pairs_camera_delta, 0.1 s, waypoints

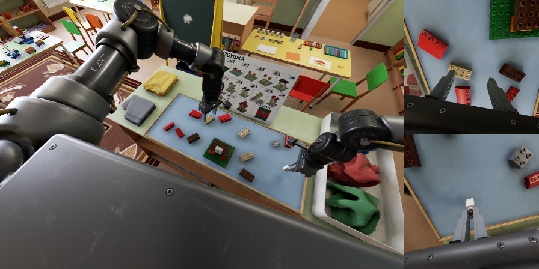R 388 140 577, 1 49 87, 52 -74 42, 9. L 37 -96 701, -1 50 87, -73 59 -35, 63. Base. Camera 670, 0 -49 -87

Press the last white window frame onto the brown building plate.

R: position x=-100 y=-51 z=+0 rotation rx=+0.0 ry=-0.2 rz=-0.3 grip=-8 | L: position x=-14 y=-45 z=+47 rotation rx=+0.3 ry=+3.4 rz=+4.9 | base forward=+0 left=+0 turn_left=+0.0
